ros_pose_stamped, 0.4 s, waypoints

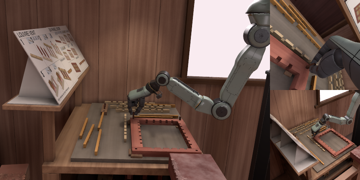R 653 -151 86, 9 -25 -96, 99 -9 11, 0, tips 20 44 148, 22 66 150, 8 54 76, -14 52 67. Base. Camera 764 1267 592, -8 -96 -26, -100 7 5
pose: {position: {x: 0.6526, y: -0.1514, z: 0.0857}, orientation: {x: 0.736, y: 0.663, z: -0.054, w: 0.124}}
gripper: {position: 0.0000}
thumb: {thumb_x: 0.0195, thumb_y: 0.0435, thumb_z: 0.1482}
index: {index_x: 0.0218, index_y: 0.0664, index_z: 0.1502}
middle: {middle_x: 0.0082, middle_y: 0.0541, middle_z: 0.0757}
ring: {ring_x: -0.0136, ring_y: 0.0516, ring_z: 0.0671}
base: {forward: 0.0000, left: 0.0000, turn_left: 0.000}

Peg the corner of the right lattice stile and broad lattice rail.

pose: {position: {x: 0.6526, y: -0.1515, z: 0.0738}, orientation: {x: 0.736, y: 0.663, z: -0.054, w: 0.124}}
gripper: {position: 0.0004}
thumb: {thumb_x: 0.0204, thumb_y: 0.0525, thumb_z: 0.1459}
index: {index_x: 0.0238, index_y: 0.0565, index_z: 0.1468}
middle: {middle_x: 0.0082, middle_y: 0.0541, middle_z: 0.0756}
ring: {ring_x: -0.0136, ring_y: 0.0512, ring_z: 0.0674}
base: {forward: 0.0001, left: 0.0000, turn_left: 0.000}
